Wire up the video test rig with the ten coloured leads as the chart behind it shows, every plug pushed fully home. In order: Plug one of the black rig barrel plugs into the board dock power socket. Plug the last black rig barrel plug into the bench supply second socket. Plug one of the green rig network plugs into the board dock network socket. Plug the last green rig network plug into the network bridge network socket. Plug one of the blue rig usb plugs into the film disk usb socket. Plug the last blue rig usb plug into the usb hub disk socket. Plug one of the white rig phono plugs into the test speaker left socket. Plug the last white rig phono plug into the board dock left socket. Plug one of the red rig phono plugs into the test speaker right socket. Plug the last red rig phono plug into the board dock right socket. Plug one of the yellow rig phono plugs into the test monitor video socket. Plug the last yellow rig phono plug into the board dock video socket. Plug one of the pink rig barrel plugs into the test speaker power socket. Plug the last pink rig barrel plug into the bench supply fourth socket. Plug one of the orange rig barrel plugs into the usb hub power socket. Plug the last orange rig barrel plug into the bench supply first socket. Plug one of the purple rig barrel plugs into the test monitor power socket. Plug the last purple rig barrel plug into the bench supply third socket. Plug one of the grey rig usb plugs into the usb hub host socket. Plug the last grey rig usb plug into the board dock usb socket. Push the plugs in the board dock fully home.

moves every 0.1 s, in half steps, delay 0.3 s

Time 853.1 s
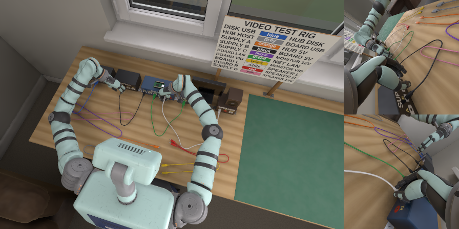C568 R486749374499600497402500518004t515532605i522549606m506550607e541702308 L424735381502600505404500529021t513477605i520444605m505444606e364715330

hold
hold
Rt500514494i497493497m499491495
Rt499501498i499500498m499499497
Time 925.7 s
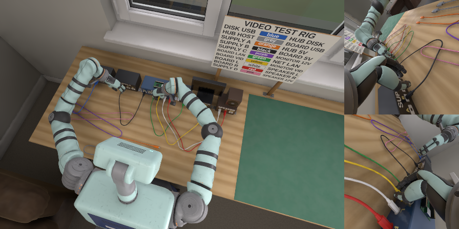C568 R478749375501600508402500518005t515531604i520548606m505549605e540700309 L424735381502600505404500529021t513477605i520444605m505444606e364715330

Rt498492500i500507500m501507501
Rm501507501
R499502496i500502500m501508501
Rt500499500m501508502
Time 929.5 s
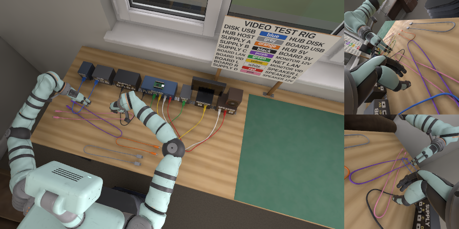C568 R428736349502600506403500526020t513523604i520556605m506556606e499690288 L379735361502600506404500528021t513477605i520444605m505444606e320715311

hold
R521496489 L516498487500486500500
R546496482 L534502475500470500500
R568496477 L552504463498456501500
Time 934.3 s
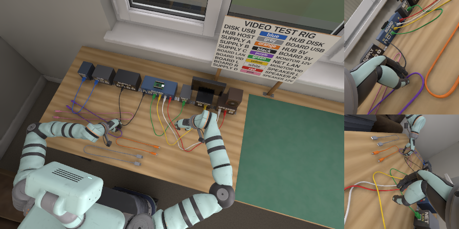C568 R511736326502600506403500526020t513523604i520556605m506556606e542689248 L422755332500600500448500414003t513469604i520453606m505455605e336722317

Lt499495500i499506498m500505499
hold
Lt499494499
L499502498t500493498m499505498
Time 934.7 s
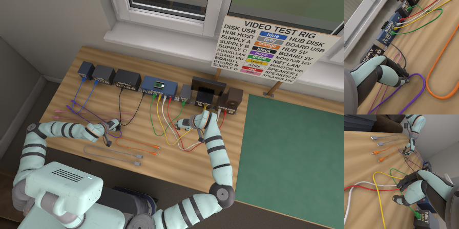C568 R511736326502600506403500526020t513523604i520556605m506556606e542689248 L422755332500600500448500414000t513467605i521458605m505459606e336722317

Lt500489496i498504499m499507497
Lt500488495m499507496
L499498498i498505498
L499490498
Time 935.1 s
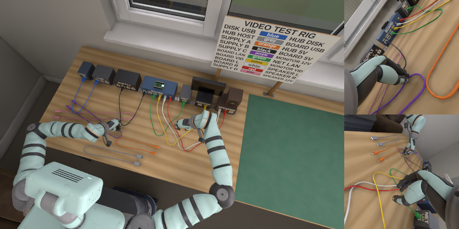C568 R510736326502600506403500526020t513523604i520556605m506556606e542689248 L422755332500600500448500414000t513466605i521459605m506459606e336722317

R499496498 L499480498
L499476498
L498482497
L499490498
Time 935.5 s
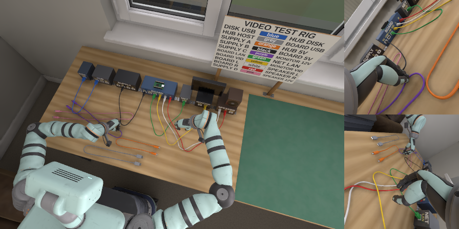C568 R511736326502600506403500526020t513523604i520556605m506556606e542689248 L422754332500600500448500414000t513466605i519462604m506460606e336721317

L499494498
hold
hold
hold
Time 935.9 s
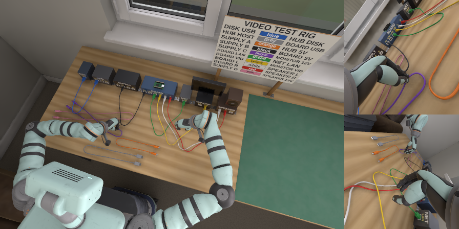C568 R511736326502600506403500526020t513523604i520556605m506556606e542689248 L422751332500600500448500414000t513466605i519462604m506460606e336720317

hold
hold
hold
hold
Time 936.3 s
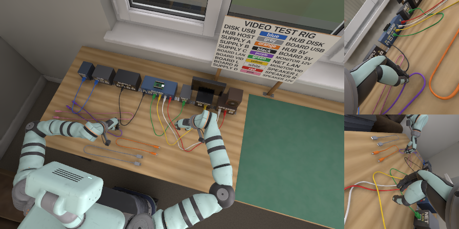C568 R511736326502600506403500526020t513523604i520556605m506556606e542689248 L422751332500600500448500414000t513466605i519462604m506460606e336719317

hold
hold
hold
hold
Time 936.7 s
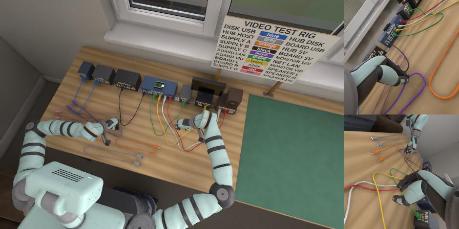C568 R511736326502600506403500526020t513523604i520556605m506556606e542689248 L422751332500600500448500414000t513466605i520462604m506460606e336720317

hold
L517496489
L536492481
L545490478
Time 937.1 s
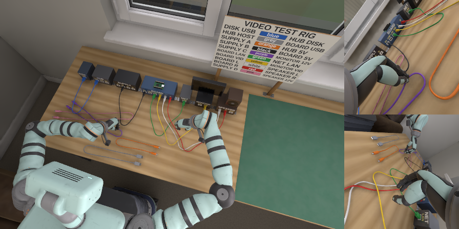C568 R511736326502600506403500526020t513523604i520556605m506556606e542689248 L422751332500600500448500414000t513466605i520462604m506460606e336720317

L548490475
L549490473
L549490473
L547490474t501487496
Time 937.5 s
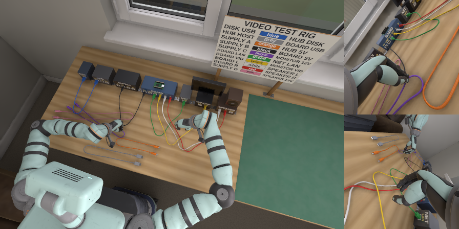C568 R511736326502600506403500526020t513523604i520556605m506556606e542689248 L431750328500600500448500414000t513466605i520462604m506460606e347719320

L547490474
L549490473
L548490475
L544490476e551504493
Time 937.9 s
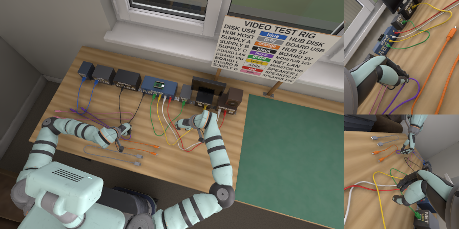C568 R511736326502600506403500526020t513523604i520556605m506556606e542689248 L442748323499600500448500414000t513467605i520462604m506460606e360717322

L536492479
L520494487
hold
hold
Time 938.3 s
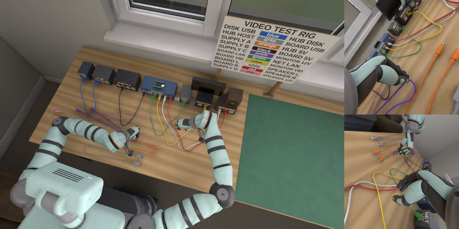C568 R511736326502600506403500526020t513523604i520556605m506556606e542689248 L453747318499600500448500414000t513466605i520462604m506460606e372716321

hold
hold
hold
hold
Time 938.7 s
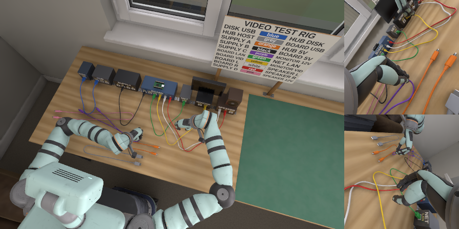C568 R511736326502600506403500526020t513523604i520556605m506556606e542689248 L454747317500600500448500414000t513466605i520462604m506460606e373716321

hold
hold
hold
hold
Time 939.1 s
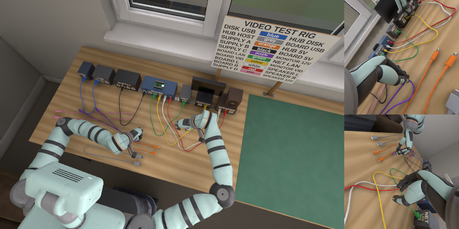C568 R511736326502600506403500526020t513523604i520556605m506556606e542689248 L454747317500600500448500414000t513466605i520462604m506460606e373716321

L497492499
L493476500504500499500
L487458499509500496500
L482440498514500496500
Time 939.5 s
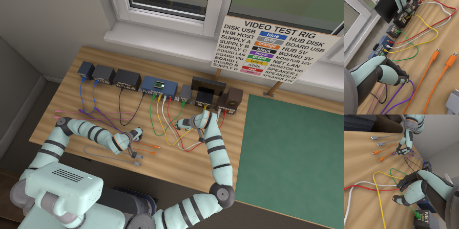C568 R511736326502600506403500526020t513523604i520556605m506556606e542689248 L454747317500600500448500414000t513466605i520462604m506460606e372716321

L480424499517500496500
L478418500517500496500
L477418501516500495500
L477418501518500495500
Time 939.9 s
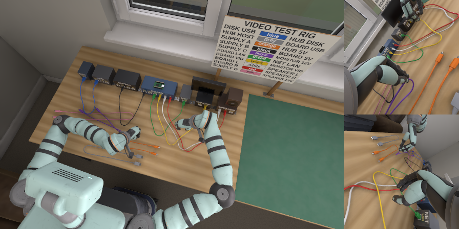C568 R511736326501600506403500526020t513523604i520556605m506556606e542689247 L452737318502600508448508415000t513466605i520462604m506460606e371707323

L477418501518500495500e488454500
L476418499518500495500
L472418501518500495500
L464420504518500495500
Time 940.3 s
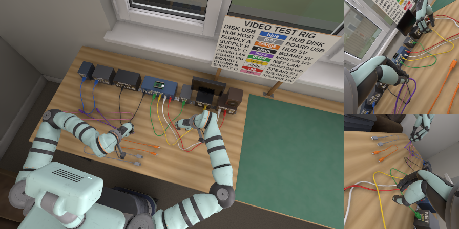C568 R511736326501600506403500526020t513523604i520556605m506556606e542689248 L447719319506597522449522417000t513466605i520462604m506460606e367694324

L458426506517500496500
L452430510517500496500e456480495
L447434511516500495500e452492496
L446436512516498495500
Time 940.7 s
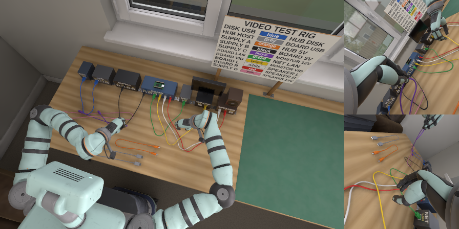C568 R511736326501600506403500526020t513523604i520556605m506556606e542689248 L441701320510593535450535421000t513466605i520462604m506460606e360683322

L446436512517498496500
L444436510517500496500
L446436512517500496500
L446436512517498496500e457508492
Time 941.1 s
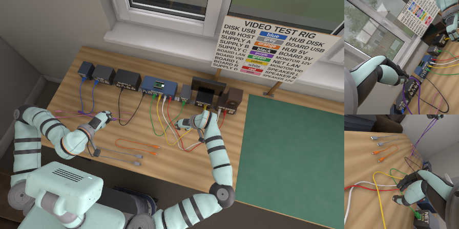C568 R511736326501600506403500526020t513523604i520556605m506556606e542689248 L430687323513588546451546426000t513466605i520462604m506460606e348679320

L447436511517498496500
L448434508514500496500
L448432505509500496500
L452430503506500498500
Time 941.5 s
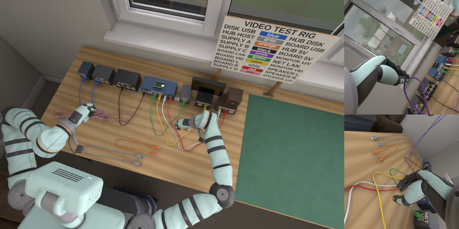C568 R511736326502600506403500526020t513523604i520556605m506556606e542689248 L418673326515581557453557432000t513466605i520462604m506460606e338678317

L453430502
L454430499e485488488
Re497500507 L458432499
L466444499
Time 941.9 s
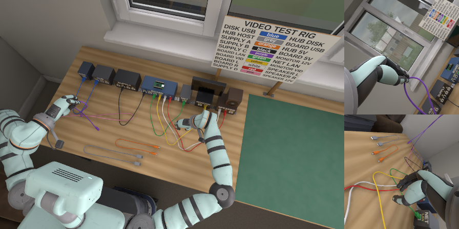C568 R510736326502600506403500526020t513523604i520556605m506556606e542689248 L407658328517577562454562436000t513466605i520462604m506460606e329675313

L475458495
L485478495
hold
hold
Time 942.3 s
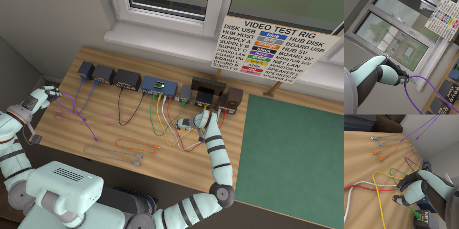C568 R511735326501600506403500526020t513523604i520556605m506556606e541689248 L399645328517577562454562436000t513466605i520462604m506460606e327671310

hold
hold
hold
hold
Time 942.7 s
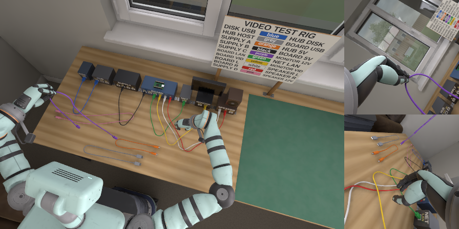C568 R511736326502600506403500526020t513523604i520556605m506556606e541689248 L398644328517577562454562436000t513466605i520462604m506460606e327670310

hold
hold
hold
hold
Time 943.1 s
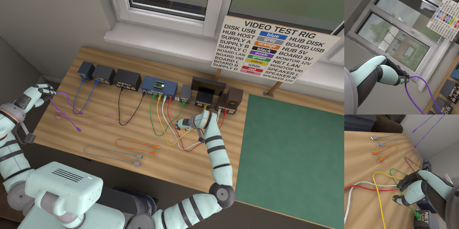C568 R511736326502600506403500526020t513523604i520556605m506556606e541689248 L398644328517577562454562436000t513466605i520462604m506460606e327670310

hold
hold
hold
hold
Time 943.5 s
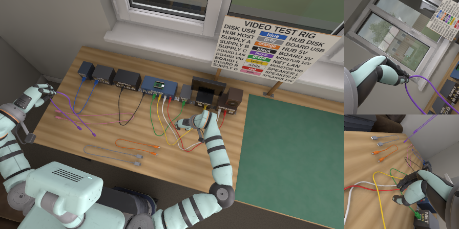C568 R511736326502600506403500526020t513523604i520556605m506556606e541689248 L398644328517577562454562436000t513466605i520462604m506460606e327670310

hold
hold
hold
hold
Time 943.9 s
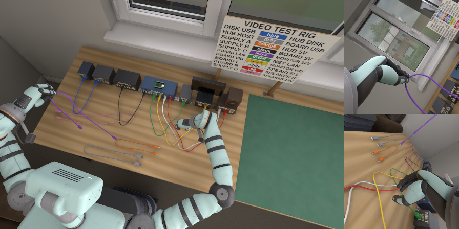C568 R511736326502600506403500526020t513523604i520556605m506556606e541689248 L398644328517577562454562436000t513466605i520462604m506460606e327670310

hold
hold
hold
hold
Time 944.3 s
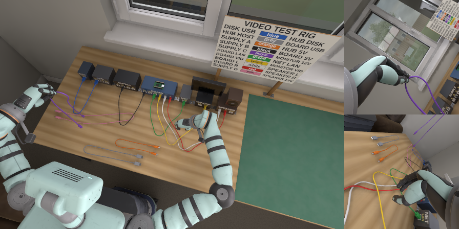C568 R511736326502600506403500526020t513523604i520556605m506556606e541689248 L398644328517577562454562436000t513466605i520462604m506460606e327670310

hold
hold
hold
hold
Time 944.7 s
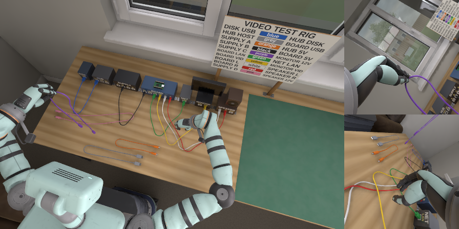C568 R511736326502600506403500526020t513523604i520556605m506556606e541689248 L398644328517577562454562436000t513466605i520462604m506460606e327670310

hold
hold
hold
hold
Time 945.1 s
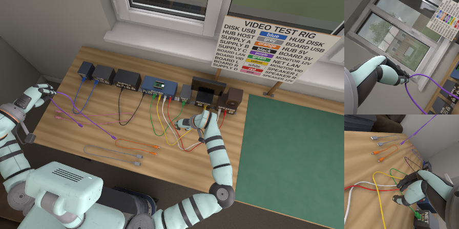C568 R511736326502600506403500526020t513523604i520556605m506556606e541689248 L398644328517577562454562436000t513466605i520462604m506460606e327670310

hold
hold
hold
hold
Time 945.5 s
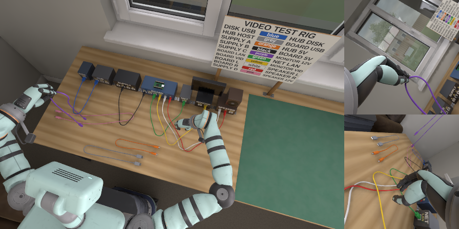C568 R511736326502600506403500526020t513523604i520556605m506556606e541689248 L398644328517577562454562436000t513466605i520462604m506460606e327670310

hold
hold
hold
hold
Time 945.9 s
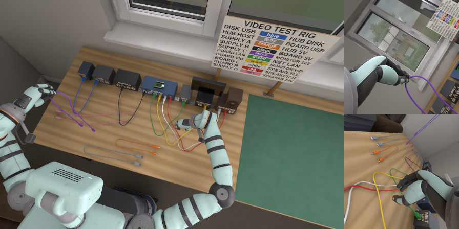C568 R511736326502600506403500526020t513523604i520556605m506556606e541689248 L398644328517577562454562436000t513466605i520462604m506460606e327670310

hold
hold
hold
hold
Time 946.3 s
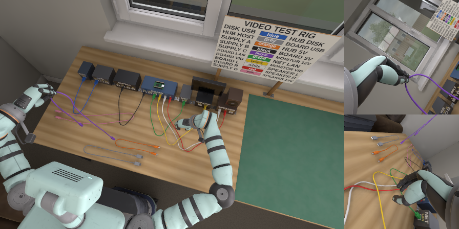C568 R511736326502600506403500526020t513523604i520556605m506556606e541689248 L398644328517577562454562436000t513466605i520462604m506460606e327670310

hold
hold
hold
hold
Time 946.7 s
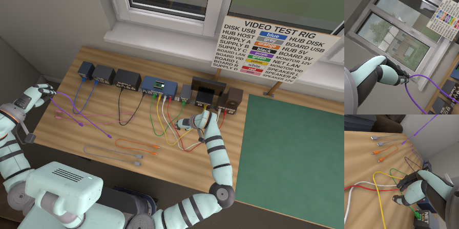C568 R511736326502600506403500526020t513523604i520556605m506556606e541689248 L398644328517577562454562436000t513466605i520462604m506460606e327670310

hold
hold
hold
hold
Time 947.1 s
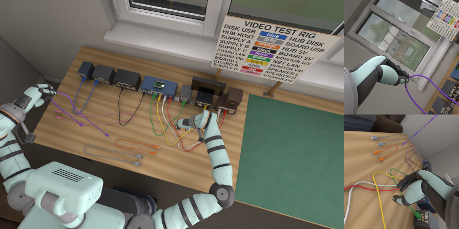C568 R511736326502600506403500526020t513523604i520556605m506556606e541689248 L398644328517577562454562436000t513466605i520462604m506460606e327670310

hold
hold
hold
hold
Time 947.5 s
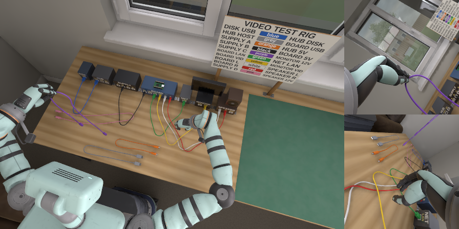C568 R511736326502600506403500526020t513523604i520556605m506556606e541689248 L398644328517577562454562436000t513466605i520462604m506460606e327670310

hold
hold
hold
hold
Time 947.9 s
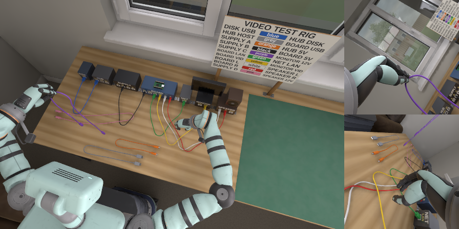C568 R511736326502600506403500526020t513523604i520556605m506556606e541689248 L398644328517577562454562436000t513466605i520462604m506460606e327670310

hold
hold
hold
hold
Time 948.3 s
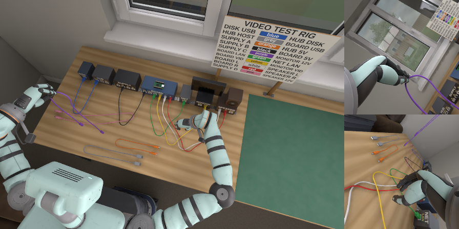C568 R511736326502600506403500526020t513523604i520556605m506556606e541689248 L398644328517577562454562436000t513466605i520462604m506460606e327670310

hold
hold
hold
hold
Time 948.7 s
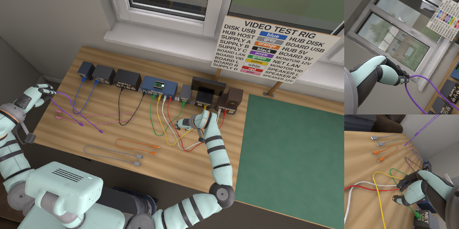C568 R511736326502600506403500526020t513523604i520556605m506556606e541689248 L398644328517577562454562436000t513466605i520462604m506460606e327670310

hold
hold
hold
hold
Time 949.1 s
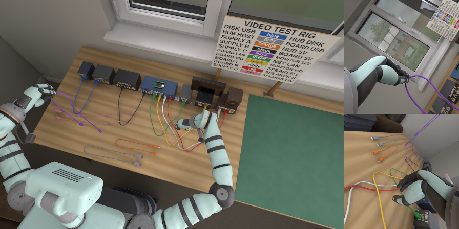C568 R511736326502600506403500526020t513523604i520556605m506556606e541689248 L398644328517577562454562436000t513466605i520462604m506460606e327670310

hold
hold
hold
hold
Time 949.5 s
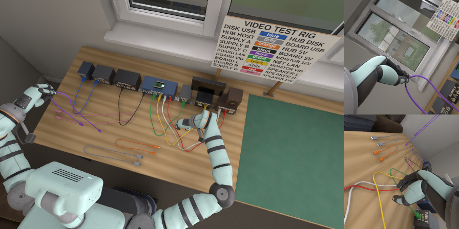C568 R511736326502600506403500526020t513523604i520556605m506556606e541689248 L398644328517577562454562436000t513466605i520462604m506460606e327670310

hold
hold
hold
hold
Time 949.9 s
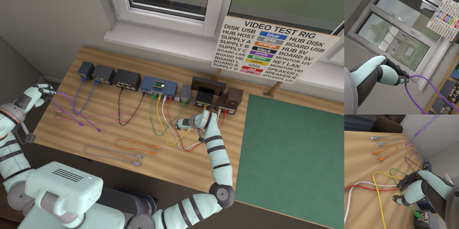C568 R511736326502600506403500526020t513523604i520556605m506556606e541689248 L398644328517577562454562436000t513466605i520462604m506460606e327670310

hold
hold
hold
hold
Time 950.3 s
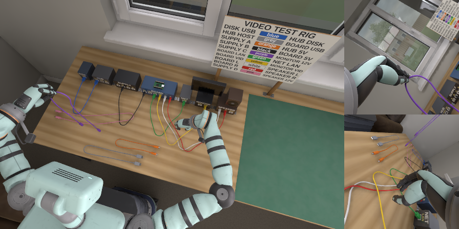C568 R511736326502600506403500526020t513523604i520556605m506556606e541689248 L398644328517577562454562436000t513466605i520462604m506460606e327670310

B498503500
B492512501
B483525502
B476535503
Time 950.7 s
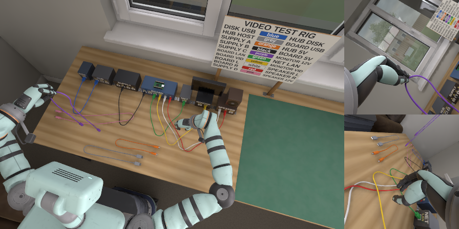C568 R510736326501600506403500526020t513523604i520556605m506556606e541689247 L398644328517577562454562436000t513466605i520462604m506460606e326670309

B473539503
B475537503
B481528502
B490515501
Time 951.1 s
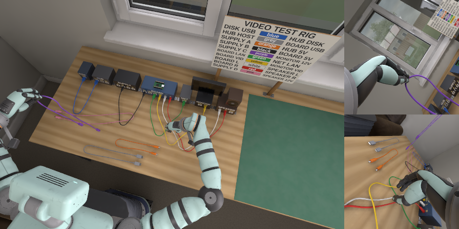C568 R492735321502600506403500525020t513523604i520556605m506556606e525688243 L379643322517576562455562436000t513466605i520462604m506460606e309670303

hold
hold
hold
hold
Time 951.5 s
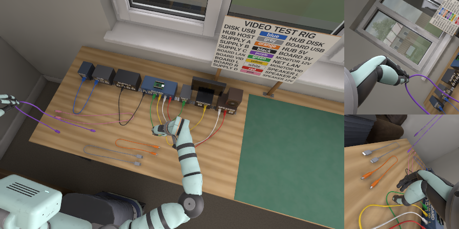C568 R483735318502600506403500524020t513523604i520556605m506556606e515689241 L370644319516577562455562436000t513466605i520462604m506460606e301671300

hold
hold
hold
hold
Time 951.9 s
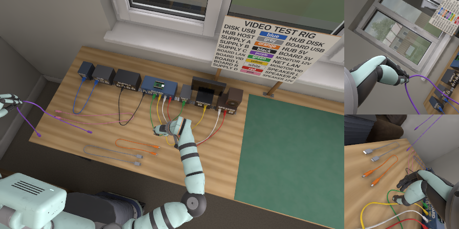C568 R484735318502600506403500524020t513523604i520556605m506556606e516689240 L371644319516577562455562436000t513466605i520462604m506460606e300670300

hold
hold
hold
hold
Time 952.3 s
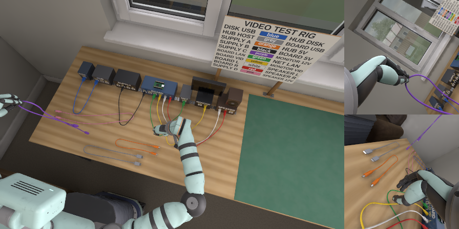C568 R484736319501600506403500524020t513523604i520556605m506556606e516689241 L371644319516577562454562436000t513466605i520462604m506460606e300670300

hold
hold
L478498507
L457500518
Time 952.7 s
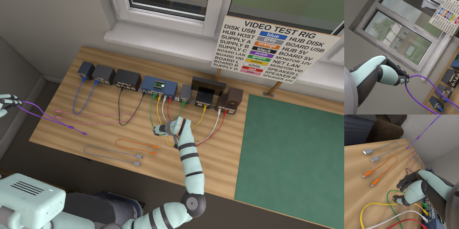C568 R484736318501600506403500524020t513523604i520556605m506556606e516689241 L371644319516577562455562436000t513466605i520462604m506460606e300670300

L441500527
L436504530e468548499
L450520526497500502500
L474536519492500503500
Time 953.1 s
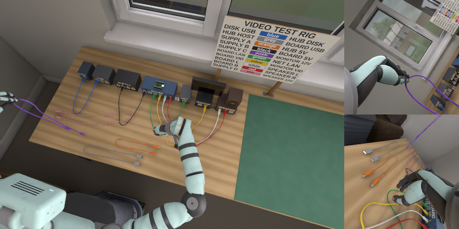C568 R484736318501600506403500524020t513523604i520556605m506556606e516689241 L363644323517577562454562436000t513466605i520462604m506460606e295676299

L511544502489500502500
L542548487491500504500
L555550481491500504500
L556550480488500503500e528500520
